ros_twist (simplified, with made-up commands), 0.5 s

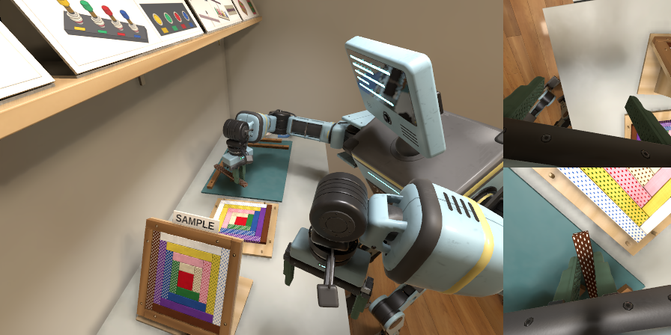R 534 -363 90, 0 -1 -100, 94 35 0, 19. L 580 209 226, 0 -1 -100, 60 -80 0, 110. Base. Camera 779 404 666, -30 -78 -55, -92 38 -3

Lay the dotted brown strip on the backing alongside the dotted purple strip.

right_twist: {linear: {x: 0.054, y: 0.272, z: 0.000}, angular: {x: 0.01, y: 0.00, z: 0.74}}
right_gripper: {position: 0.013}
left_twist: {linear: {x: 0.000, y: 0.000, z: 0.000}, angular: {x: 0.00, y: 0.00, z: 0.00}}
left_gripper: {position: 0.110}
cmd_vel: {linear: {x: 0.000, y: 0.000}, angular: {z: 0.000}}
